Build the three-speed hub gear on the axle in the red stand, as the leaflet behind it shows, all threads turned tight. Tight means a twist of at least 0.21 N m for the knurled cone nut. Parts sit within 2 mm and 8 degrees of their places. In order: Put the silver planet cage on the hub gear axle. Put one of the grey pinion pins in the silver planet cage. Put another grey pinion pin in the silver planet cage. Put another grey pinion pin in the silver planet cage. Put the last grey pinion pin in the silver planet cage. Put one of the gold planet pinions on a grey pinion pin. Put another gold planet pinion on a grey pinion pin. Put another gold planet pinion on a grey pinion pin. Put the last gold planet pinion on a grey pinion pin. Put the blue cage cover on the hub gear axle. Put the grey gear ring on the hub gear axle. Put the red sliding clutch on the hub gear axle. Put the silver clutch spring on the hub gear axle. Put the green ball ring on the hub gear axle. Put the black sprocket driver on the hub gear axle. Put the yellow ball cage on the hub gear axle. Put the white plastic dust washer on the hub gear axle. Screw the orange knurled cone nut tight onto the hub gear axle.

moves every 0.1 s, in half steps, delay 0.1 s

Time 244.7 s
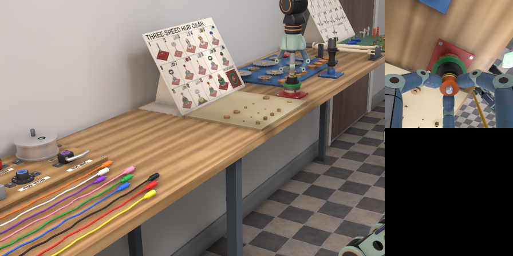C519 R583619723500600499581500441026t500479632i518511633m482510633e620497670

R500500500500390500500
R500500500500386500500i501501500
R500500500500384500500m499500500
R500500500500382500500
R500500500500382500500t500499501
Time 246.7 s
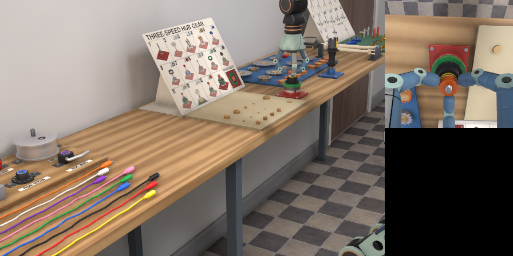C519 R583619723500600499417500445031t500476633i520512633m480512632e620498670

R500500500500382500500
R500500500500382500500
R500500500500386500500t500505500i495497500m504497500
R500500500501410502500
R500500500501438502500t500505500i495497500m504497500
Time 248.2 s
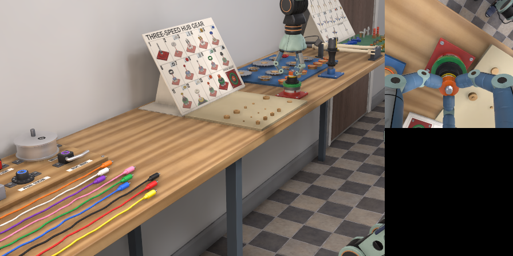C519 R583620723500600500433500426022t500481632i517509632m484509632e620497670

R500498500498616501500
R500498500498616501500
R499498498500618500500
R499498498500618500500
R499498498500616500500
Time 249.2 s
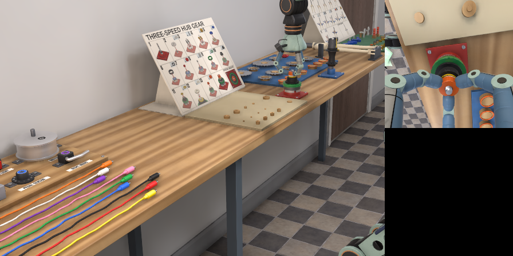C519 R583620723501600500493500600022t500481632i516510632m484509632e620498670

R498498501500616500500
R498498501500618500500
R498498501500618500500
R498498501500616500500
R498498501502616499500
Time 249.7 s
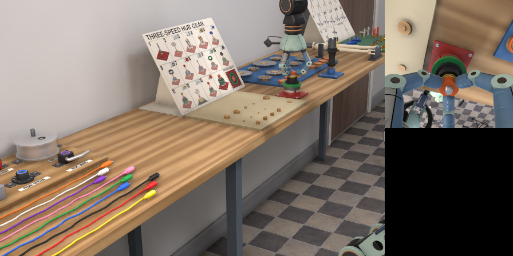C519 R583620723501600499580500559022t500481632i516510632m484509632e620498670

R498498501502618499500
R498498501500616500500
R498498501500612500500
R498498501502590499500
R498498501502562499500
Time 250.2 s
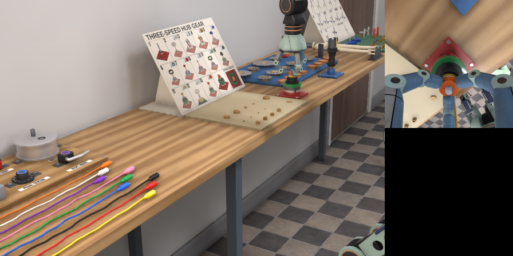C519 R583620723500600499590499456022t500481632i516510632m484509632e620498670

R498498501500532500500
hold
hold
Rt500507496i489493493m510494493
R500498500501492502500t500502499i496498498m504498498
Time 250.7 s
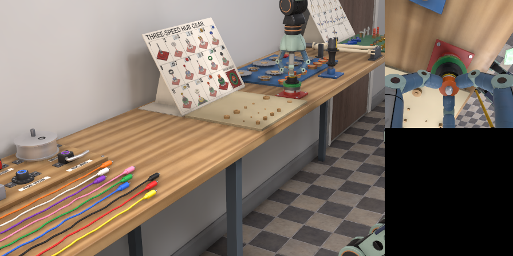C519 R583620723501600499573499432022t500481632i517510632m484509632e620498670

R500498500501464502500t500499500i501500500m499500500
R498500501500432500500t500497500i503501500m497502500
R498500501500406500500t500497500i503501500
R500500500500390500500
R502500499500384500500
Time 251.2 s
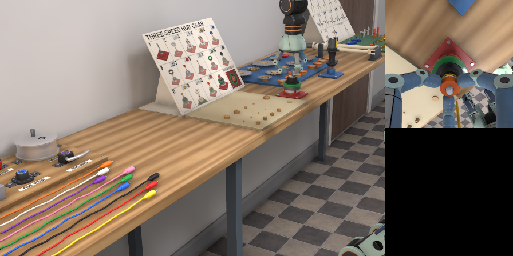C519 R583620723500600499596500472028t500478632i519511633m481510632e620498670

R500500500500382500500
R500500500500382500500m499501500
R500500500500384500500
R500500500500384500500
R500500500500384500500
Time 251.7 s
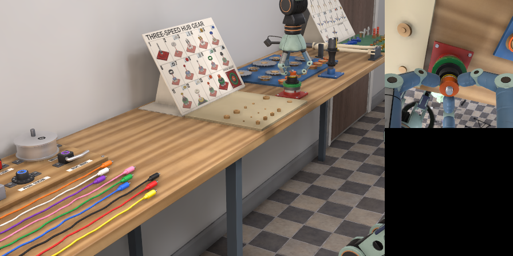C519 R583619723500600500559500581030t500477632i520511633m480512632e620498670

R500500500500384500500
R500500500500382500500
R500500500500384500500
R500500500500384500500
R500500500500382500500
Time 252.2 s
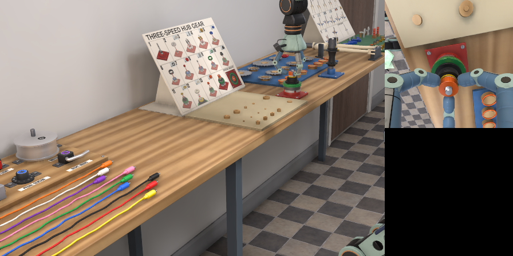C519 R583620723500600500453500588030t500477632i520511633m480512632e620497670

R500500500500384500500
R500500500500384500500m500500501
R500500500500384500500
R500500500499382498500
R500500500499384498500
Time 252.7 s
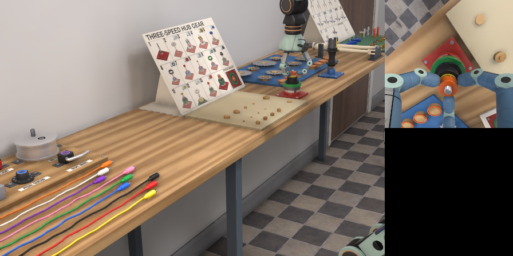C519 R583620723500600500400500508030t500477632i520511633m480512633e620497670

R500500500500382500500
R500500500500384500500
R500500500500382500500
R500500500500382500500
R500500500500386500500
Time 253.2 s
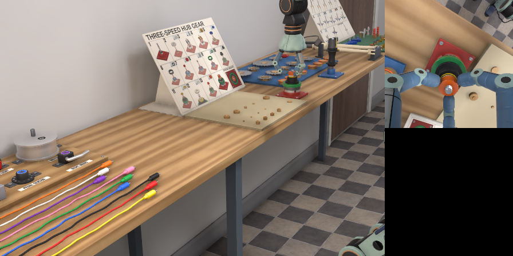C519 R583620723500600500459500409030t500477632i520511633m480512633e620498670

R500500500500388500500t500505501i495497500m505497500
R500500500500410500500
R500500500500438500500t500504500i495497500m505497500
R500500500500468500500t500501498i497498497m503499498
R500500500500498500500t500505496i491494493m508496494
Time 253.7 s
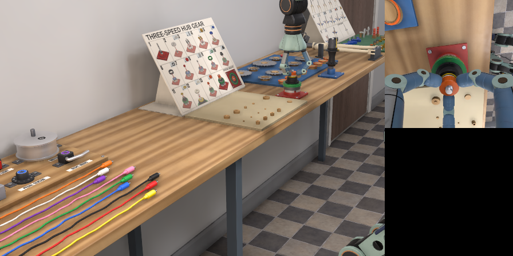C519 R583619723500600500535499406024t500480634i518510634m483510634e620498670

R500500500500534500500t500509493i486491489m513493490
R500500500500568500500t500507495i489493492m510495493
R500498500500590500500t500507496i490494493
R500498500500606500500i489494493
R500498500500612500500t500508496i488493492m511494493
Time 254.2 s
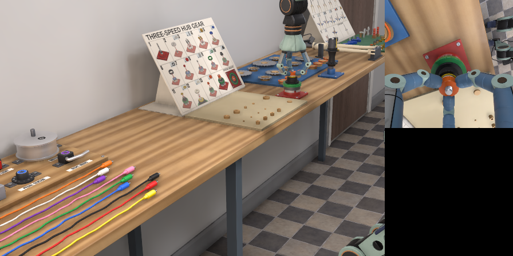C519 R583620723500600499495500400022t500481632i517509633m484509632e620498670

R500498500500610500500t500509494i486492490m513493491
R500498500500612500500t500510494
R500498500500612500500
R500498500500612500500
R500498500500610500500
